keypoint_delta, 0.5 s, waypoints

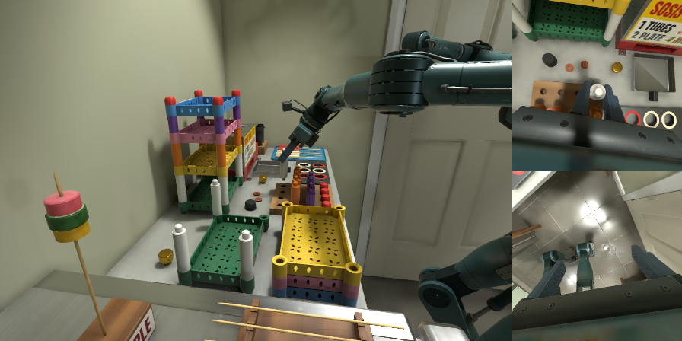R 497 146 913, 0 100 0, 48 0 88, 110. L 81 257 775, -54 82 18, 32 0 95, 21. Base. Camera 379, -1 36 93, 100 2 0

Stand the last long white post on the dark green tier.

R500500500 L487427374493501480506501520 B500500500
